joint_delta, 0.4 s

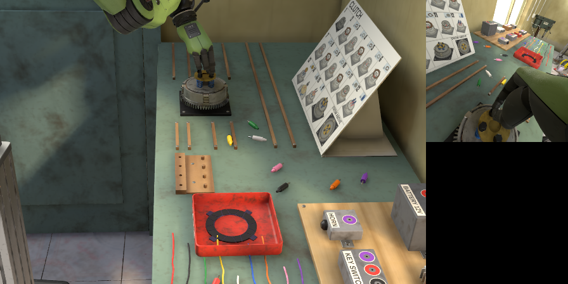R joints 12 34 69 -109 148, 351 -535 112, 8 -27 -96, -93 -37 2, 0, tips 13 43 121, 17 54 123, 7 45 64, -10 42 57. Torso joints 918. Base. Camera -1148 -604 814, 85 3 -53, 5 -100 3

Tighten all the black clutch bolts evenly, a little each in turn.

R441531589540234509t502487503i498510502m499499508r500498509
